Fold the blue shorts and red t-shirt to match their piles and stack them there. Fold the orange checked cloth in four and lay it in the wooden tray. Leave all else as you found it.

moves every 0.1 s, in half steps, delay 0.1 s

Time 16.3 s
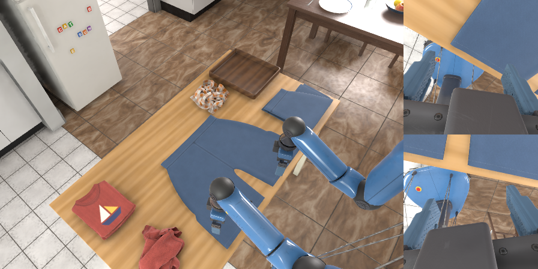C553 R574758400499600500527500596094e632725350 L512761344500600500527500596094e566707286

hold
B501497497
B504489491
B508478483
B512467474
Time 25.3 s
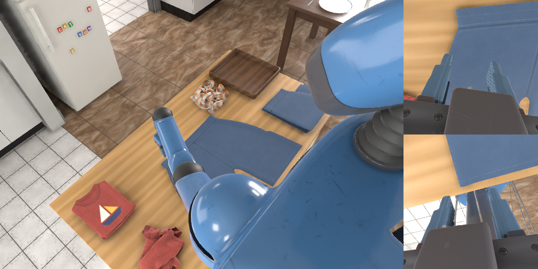C553 R518770342500600500570500572051e597724345 L460770423500600500581499559050e488695350

R502540500e502540500 L500540500e500540500
R500548500e502540500 L500550500e499538504
R498548500e502540500 L500548500e500538502
R498542500e500540500 L500540500e500538500
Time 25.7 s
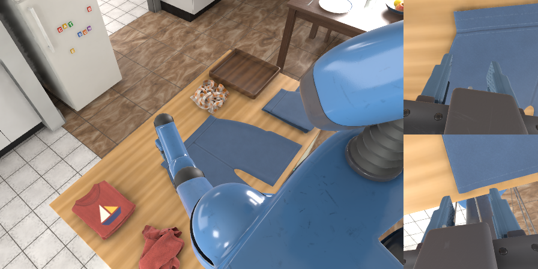C553 R519780342500600500570500572051e597732345 L460780423500600500581500559050e488702350

R500538500e500540500 L500536500e500538500
R502536500e500540500 L500536500e500540500
R502538500e500540500 L500538500e500540500
R500538500e500540500 L500538500e500540500
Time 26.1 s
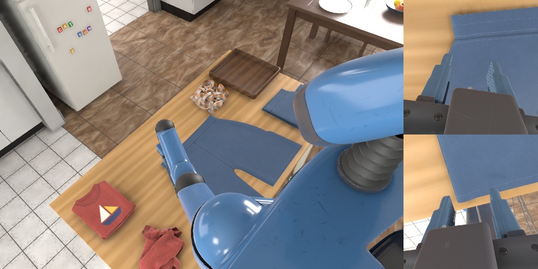C553 R518789342500600500570500572051e597741345 L460789423500600500581499559050e488711351

R500540500e500540500 L500540500e500540500
R500538498e500540500 L500538500e502540500
R500530498e500540500 L500530500e502542498
R500516500e498530500 L500516500e503534496
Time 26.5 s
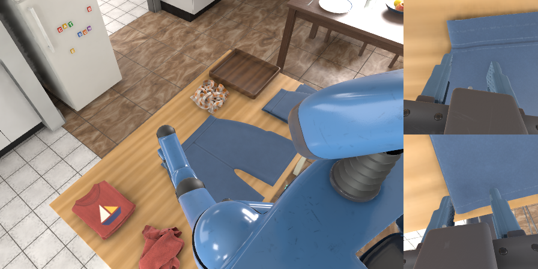C553 R519798342500600500570500572051e597750345 L460798423500600500581500559050e488720351

hold
hold
hold
hold
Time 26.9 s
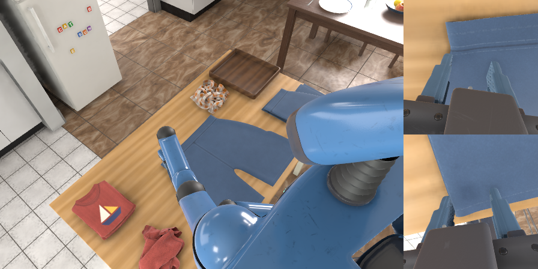C553 R518799342500600500570500572051e597754345 L460799423500600500581500559050e488724350

hold
R500506500 L502506500
R502512500 L504510501
R502512500 L504512503
R502512502 L504512503
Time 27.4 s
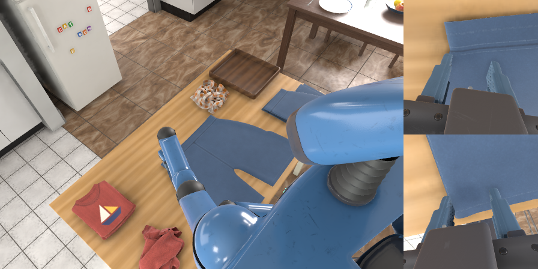C553 R519800343500600500570500572051e597754345 L460800423500600500581500559050e488724350

R502512502 L504510503
R502512500 L504510503
hold
L500502500
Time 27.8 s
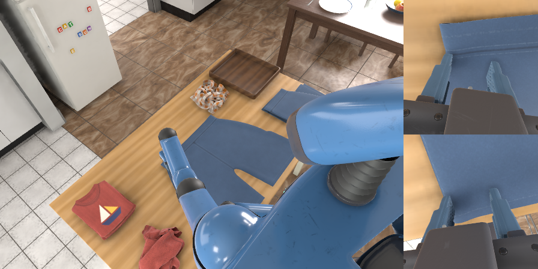C553 R519803343500600500570500572051e598754345 L461803424500600500581500559050e488723352

hold
hold
R500500500
R500502500 L500502500
R500504500 L500504500
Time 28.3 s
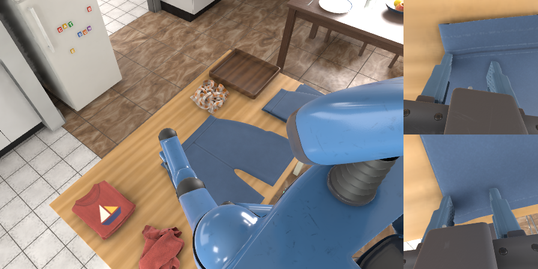C553 R519803343500600500570500572051e598754345 L461803424500600500581499559050e488722352

R500506500
R502506500500500500493 L502500500500500500493
R504504503 L504500501
R503500505500500500486 L506500503500500500487
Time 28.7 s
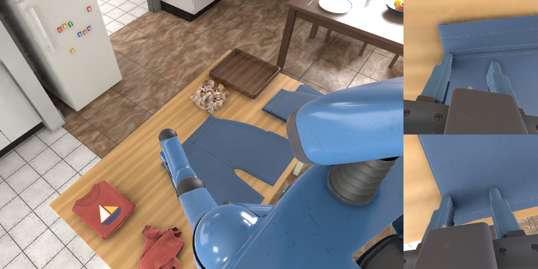C553 R519804343500600500570500572051e598754345 L461804424500600500581499559050e488722352

R503500505 L505500505
R505500505500500500483 L505500505500500500481
R505500505 L505500505
R505500505500500500493 L505500505500500500494
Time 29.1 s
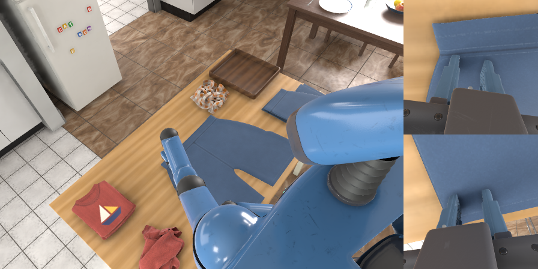C553 R520804344500600500570500572032e599754346 L462804425500600500581500559031e488721353

R505502505 L506500503
R505502505500500500494 L506500503500500500493
R505502505 L506500503
R505504505500500500493 L506500503500500500494
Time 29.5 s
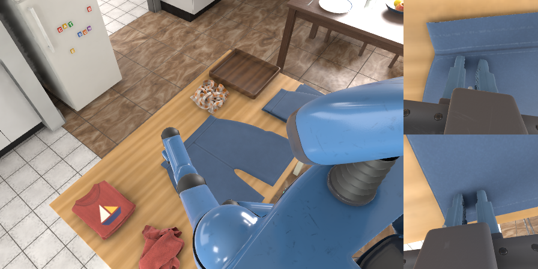C553 R521805345500600500570500572019e600754346 L464804426500600500581500559018e489720354

R505506505 L505502505
R505506505500500500496 L505502505500500500496
R507504505 L505500505
R507504505500500500495 L505502505500500500495
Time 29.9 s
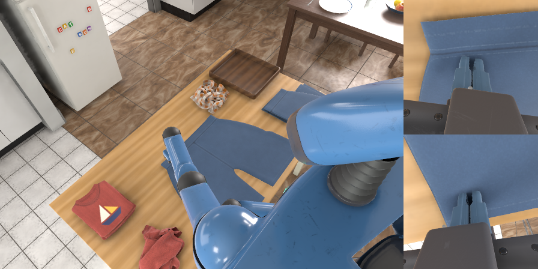C553 R522805346500600500570500572006e602754346 L465804427500600500581500559007e489718356

R505506505 L504502503
L502502500
hold
L500502500
